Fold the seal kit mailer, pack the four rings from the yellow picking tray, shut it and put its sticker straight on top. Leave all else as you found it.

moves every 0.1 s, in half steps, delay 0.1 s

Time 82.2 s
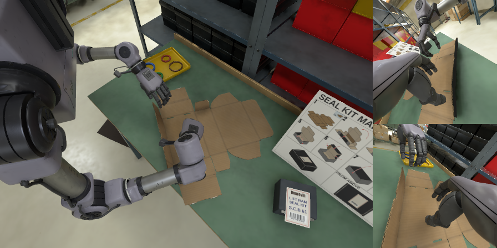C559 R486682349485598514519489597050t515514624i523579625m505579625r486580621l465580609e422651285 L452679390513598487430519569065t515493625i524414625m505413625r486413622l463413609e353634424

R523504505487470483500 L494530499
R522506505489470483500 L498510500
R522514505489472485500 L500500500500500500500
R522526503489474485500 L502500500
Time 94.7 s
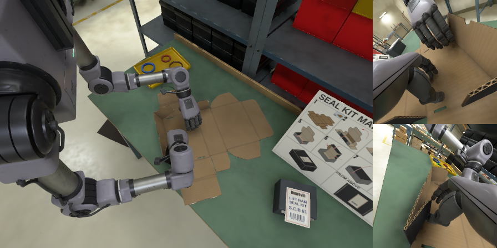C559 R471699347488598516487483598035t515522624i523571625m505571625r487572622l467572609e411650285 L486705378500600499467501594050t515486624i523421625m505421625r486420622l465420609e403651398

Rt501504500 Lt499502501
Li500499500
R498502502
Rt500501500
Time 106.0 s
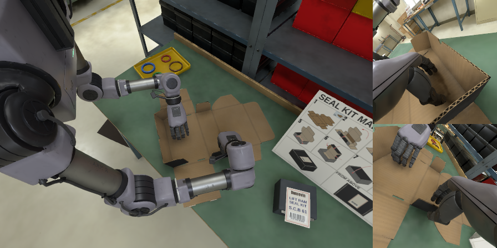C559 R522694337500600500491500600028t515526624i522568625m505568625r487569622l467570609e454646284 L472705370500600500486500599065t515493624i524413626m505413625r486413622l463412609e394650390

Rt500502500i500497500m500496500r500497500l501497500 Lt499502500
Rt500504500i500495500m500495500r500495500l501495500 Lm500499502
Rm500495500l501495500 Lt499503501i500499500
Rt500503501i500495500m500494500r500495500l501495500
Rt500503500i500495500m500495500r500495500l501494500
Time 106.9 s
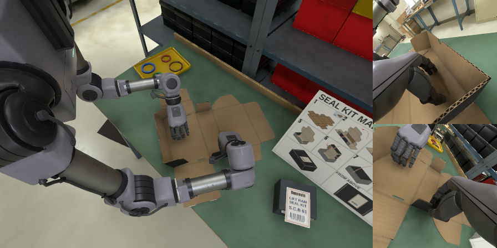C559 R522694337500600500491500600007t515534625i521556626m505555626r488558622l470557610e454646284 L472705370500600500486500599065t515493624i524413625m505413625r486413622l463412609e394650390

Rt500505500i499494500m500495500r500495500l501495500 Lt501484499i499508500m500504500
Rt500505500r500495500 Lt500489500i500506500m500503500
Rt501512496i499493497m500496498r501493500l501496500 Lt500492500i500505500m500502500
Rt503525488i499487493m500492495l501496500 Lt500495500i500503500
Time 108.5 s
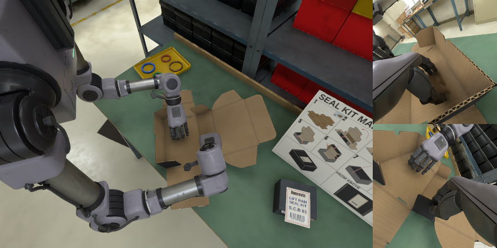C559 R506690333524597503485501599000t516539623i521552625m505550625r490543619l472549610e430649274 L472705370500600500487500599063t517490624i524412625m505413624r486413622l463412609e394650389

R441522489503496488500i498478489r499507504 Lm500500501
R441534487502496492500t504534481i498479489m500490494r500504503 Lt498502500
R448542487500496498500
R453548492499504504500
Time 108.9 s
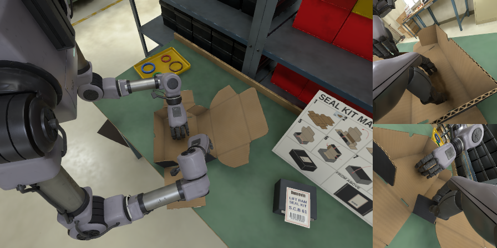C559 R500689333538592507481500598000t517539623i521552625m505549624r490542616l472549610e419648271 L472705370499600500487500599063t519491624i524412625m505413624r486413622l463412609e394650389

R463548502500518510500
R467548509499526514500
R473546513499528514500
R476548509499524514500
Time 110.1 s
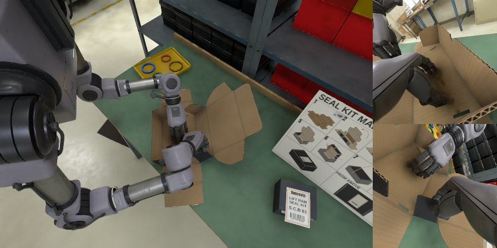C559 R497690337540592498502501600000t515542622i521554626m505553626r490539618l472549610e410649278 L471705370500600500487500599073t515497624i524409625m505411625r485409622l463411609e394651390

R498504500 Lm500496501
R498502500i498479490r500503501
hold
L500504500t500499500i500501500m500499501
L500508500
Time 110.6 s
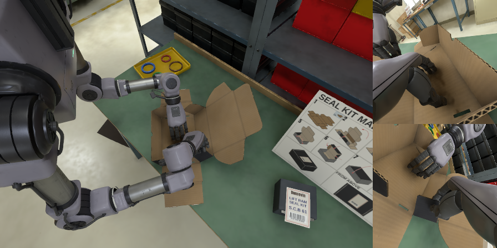C559 R497690337539592499502501600000t515542622i521554626m505553626r490539617l472549610e411649277 L471705370500600500487500599074t515498624i524409625m505409625r485409622l463411609e394650390

L500510500
R504502501501498504500t505530484r500501501
R510502500500498508500 L500510502t500499500
R518500500500498510500
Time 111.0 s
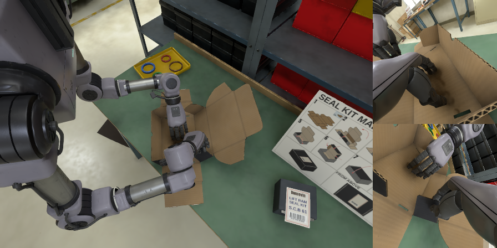C559 R498690337536593499502500600000t515542622i521554626m505553626r490539617l472549610e413649277 L471705370500600499487501599073t515498624i524410625m505409625r485409622l463411609e394650390

R527498500501496515500
R535498499502496519500i498480491r500500499
R543496499502496521500r499507504 Lm500499501
R543496501500496520500
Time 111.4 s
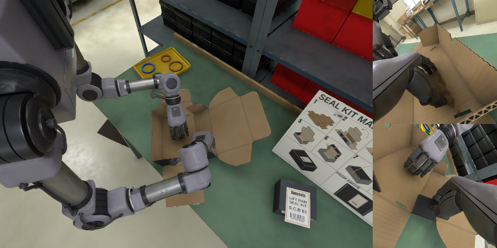C559 R504690337523597500499500600000t515542622i521553626m505553627r490541618l472549610e427650277 L472705370500600499486501599073t515497624i524410625m505409625r485409622l463411609e394650390

R539496500500496518500 L496510499
R531496500501498515500m500483490r500504502
R525498499500498510500t504523489i499486494m500487493r500503501
Rt501509497i500495498m500495498r500501500
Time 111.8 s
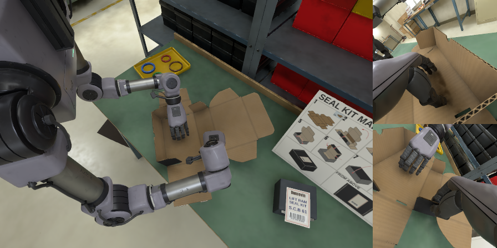C559 R510691337511599501497499600000t515542623i521553626m505554627r490543620l472549610e437649279 L472705370500600499486501599073t515497624i524410625m505409625r485409622l463411609e394650390

R506496499t500501500i500501500m500501500r500500499 Lt500498501
Rt500500499r500501500l500501500 Lm500499501
Ri500502500l500502500
Rt501500499i500501500m500500499r500502501
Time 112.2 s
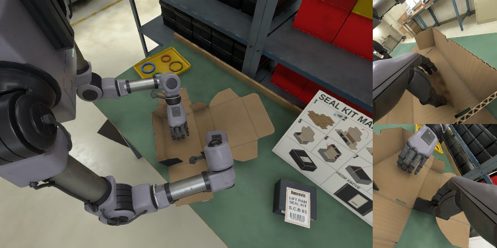C559 R511690337510599501497499600001t514539623i521554626m505557628r490543619l472549610e439649280 L472705370500600500486501599073t515497625i524410625m505409625r485409622l463411609e394650390

Rt501498500i500503500m500502500r500504501l499504500 Lm500499501
Rt501493501i501507500m500508499r499508501l498508500 Lt500497500i500502500m500501500
Rt500488501i501510500m500510498r498517501l497512501 Lt500492500i500505500m500503500
Rt500487501i501511500m500510498r498522502l497513500 Lt501486500i499508501m500504500
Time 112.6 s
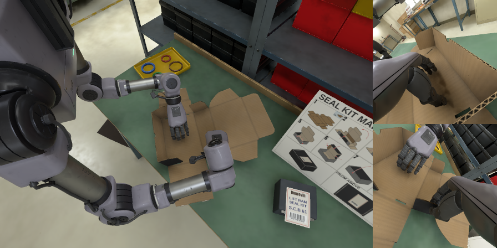C559 R512690337511599501497499600014t515533624i522561626m505563626r489551620l470557610e439649279 L472705370500600500486500599072t515497625i524412625m505409625r485409622l463411609e394650390

Rr499516501l498508500 Li500505500
Rt500496501r499509501l499505499 Lt501491500i500502500m500503500
Rt500500501l499505500 Lt501495500i500501500m500501500
Rt500501500 Lt501498500i500498500
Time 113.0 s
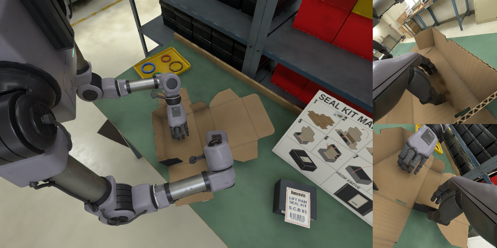C559 R511690337511599501497499600029t515524625i522568626m505569625r487568622l468566609e439649280 L472705370500600500486500599064t515492625i524415625m505411625r485409622l463411609e394650389

Lt501500500m500500501
Lt500501500i500497500
Lm500499500
Lt500501500i500497500
Lt500502500i500498500
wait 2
R500500500
R500500498 Li500498500
hold
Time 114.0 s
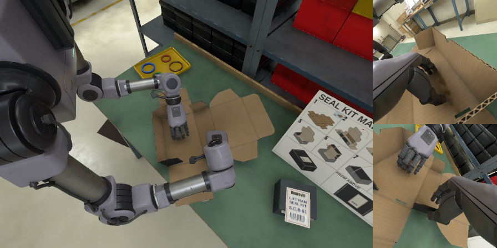C559 R512690337511599501497499600028t515526624i522568626m505569625r487568622l467569610e440649279 L472705370500600500486500599066t515493625i524413625m505411625r485409622l463411609e394650389

hold
hold
R501502496498496510500 L491522502m500499501r500501500l500499500
R501504494497492522500 L487530503i500499500m500500501r500502500l500501500
R503506495498492526500 L487532503t501501500i500499500m500501501r500503500
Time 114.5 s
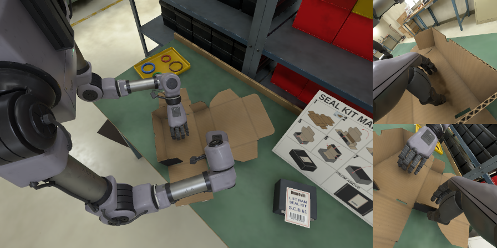C559 R511690336508600500495500600028t515526624i522568626m505569625r487568622l467569610e441649280 L472705370500600500486500599066t514493624i524413625m505411625r485409622l463411609e394650389

R499508494498492526500 Li500501500l500502500
R499506494497490526500 Li500500501
R500504492497490524500 Lm500502501
hold
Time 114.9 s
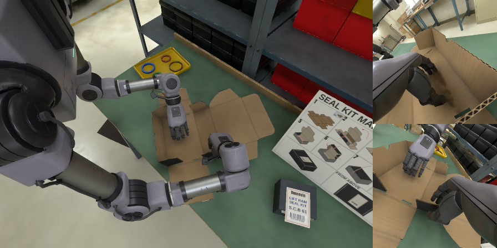C559 R512691335486599498487500599028t515526624i522568626m505569625r487568622l467569610e453646283 L472705370500600500486500599066t514494624i524413625m505412625r486412622l463413609e394650390

R497502497499500504500
R496502499500500502500
Rt500503500i499495499m500496500r500496500l501496500 Li500499500
Rt500504500i499493499m500495500r500495500l501494500 Lm500502501l500500501
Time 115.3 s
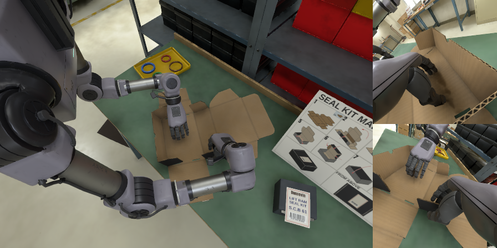C559 R512692334482598498486499599028t515526624i522568626m505569625r487568622l467569610e454646283 L472705370500600499486501599066t515494624i524413626m505412625r486412622l463413609e394650390

Rt500504500m500495500r500495500l501494499
Rt500504500i500496500m500495500r500495500l501493499 Lm500503501
Rt500503500i500496500m500495500r500495500l501494500 Li500499499
Rt500503500i500496500m500495500r500494500 Lt502501501
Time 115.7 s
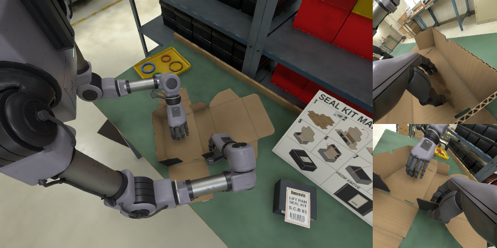C559 R512692334482598498486499599016t515530624i522561625m505562625r488562622l469561609e454646283 L472705370500600499486501599066t515494624i524413626m505412625r486412622l463413610e394650390

Rt500504500i500496500m500495500r501494500l501496500
Rt500504500i500496500m500495500r501494500l501494500 Lt502500501
Rt500504500i500496500m500495500r501494500l501494500
Rt500504500i500496500m500494500r500495500 Li500500501
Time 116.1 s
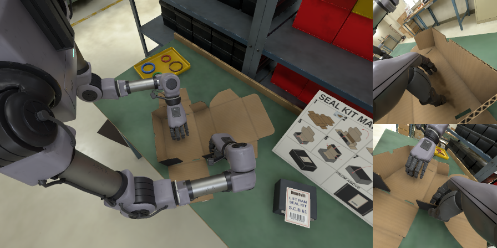C559 R512692334482598498486500599007t515534624i521556625m505556626r489555622l470555610e454646283 L472705369501600500486500599067t515494624i524412625m505412625r486412622l464413610e393650389

Rt500499500i500495500m500495500r500499499
Rt501507498i500497499m500498499r500497499l500498500 Li500501501m500503502
Rt502522492i499491496m500496497r500495498
Rt504535483i499486492m500493495r500495498 Li500501500
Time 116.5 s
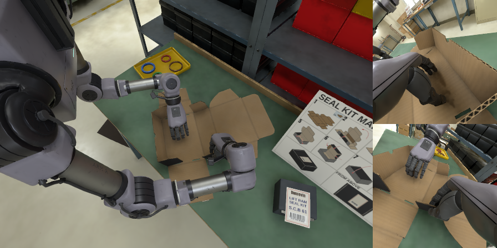C559 R512692334482598498486499599002t515535624i521551625m505553626r489554622l471551610e454646283 L472705370501600500486500599067t515494625i524412626m505412625r486412622l464413610e394650389

Rt505536481i499485491m500490494r501492497
Ri499483491m500488493r501491496l500499500
R486498499499502494500m500488494l500498500
R470494496502504480500t506533482 Lt502499501
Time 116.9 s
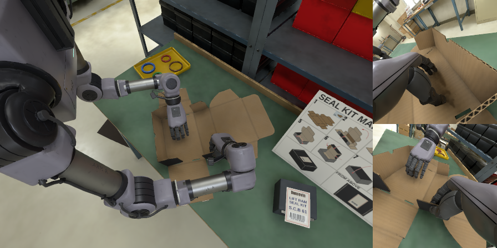C559 R512692334482598498486499599000t514539623i521551624m505553625r489554623l471551610e454646283 L472705370501600500486500599067t515494625i524412625m505412625r486412622l464413610e394650389

R457494493504504472500
R451496491504502470500 Li500501500
R449502491503500468500 Lt502500500m500502501
R447506489503500468500 Lt501494500i500504500m500503500
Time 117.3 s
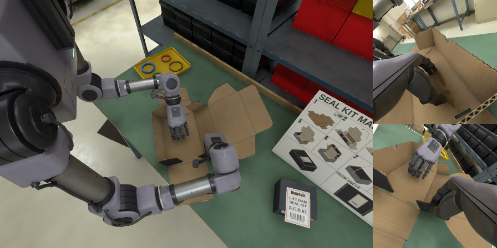C559 R505690334505600501487499599000t514539623i521550624m505552625r489554622l472549610e435649276 L472705370501600500487500599066t515494625i524413625m505412625r486412622l464413610e393650389

R447512489504500470500 Lt501486499i499508500m500505500
R447518489504500472500t507534482r501493497 Lt501481499i499511500m500506500
R449524489504500472500 Lt501484499i499509500m500506500
R451530490504500470500 Lt501488500i499507500m500504500
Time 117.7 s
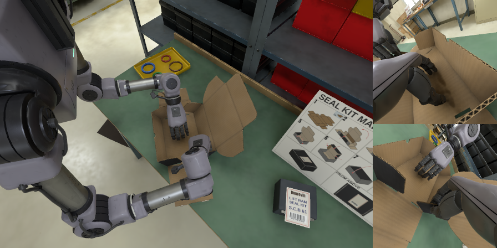C559 R497691333529595505486499599000t513539623i521550624m505552625r489553622l472549610e417648271 L472705370500600500487500599065t515492624i524413625m505412625r486412622l464413610e393650389

R456532486502500474500 Lt501492500i500505500m500502500
R464530488500500480500 Lt501495500i500504500m500501500
R474526497501508486500t509534482m500490495r500494497 Lt501496500i500503500m500500501
R481518510501520496500 Lt501498501
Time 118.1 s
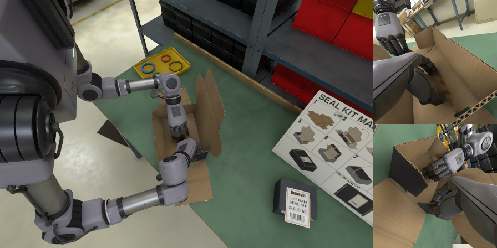C559 R491695332548587507485500599000t512539623i521550624m505552624r489553622l472549610e403645270 L472705370500600500486500599064t515492624i524412625m505414624r486412622l464413610e394650390

R490512518500528502500 Li500502501
R493512521500528502500t510534481r500496498 Lt501499501m500499501
R495518515500522502500 Li500501500
R497526505 Li500501500
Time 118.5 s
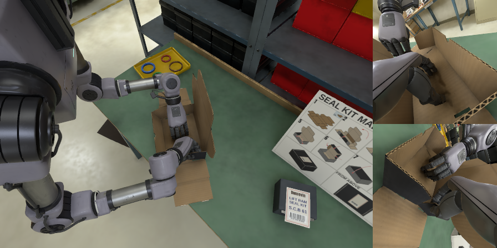C559 R490696335551586500502500600000t513539623i521551624m505551624r489552621l472549610e397645276 L472705370500600500486500599064t514492625i524413625m505415625r486412622l464413610e394650389

R498526498t508533482i498481490r500498499
R501522496t505534482i499482492 Lt501500500
R501520496499500504500
hold
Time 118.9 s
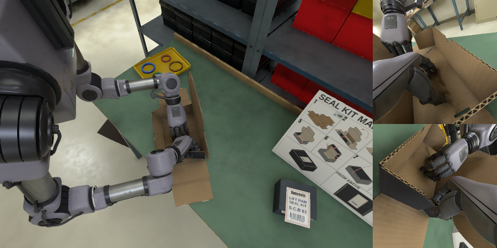C559 R489697336551586498506499600000t514540623i521552625m505552624r489552620l472549610e395645279 L472705370500600500486500599064t514492624i524413625m505414625r486412622l464413610e394650389

R503520495
L489514502t501500501i500500501m500498501l500499500
L494482501t501502501i500499501m500497501r500499500l500498499
L498448500500500500500t501505500i500497500m500495500r500497500l499497499
L504422501t500505500m500496500l499497499
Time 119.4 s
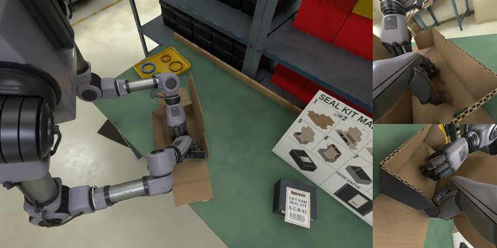C559 R489697336550586498506499600000t514540623i521552625m505552624r489552620l471549610e396645279 L470704370499600500486499599065t515493625i524412626m505413625r486412622l463412609e393651390

L500420502i500497500
L497424503t500502500
L494442501498492502500t500496500i500504500m500504500r500503500l501504501
L486470499495480503500t500492500i499506500m500505500r500504500
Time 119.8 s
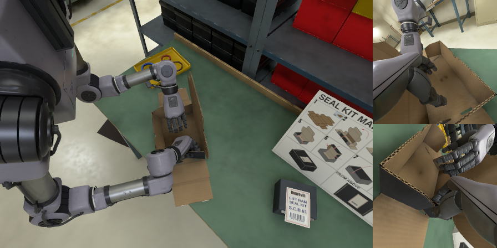C559 R489697336550586498506499600000t514540623i521552625m505552624r489552620l471549610e396645279 L470685371501600500485500599074t515498625i525409626m505409625r485409622l463409608e393650388

L480490498493472503500t500491500i500504500m500505500r500504500
L478498497491468502500t500497500i500504500m500505500r500504500l501504500
L478498497489468502500t500497500i500504500m500504500r500505500
L478498497491468502500t500493500i500505500
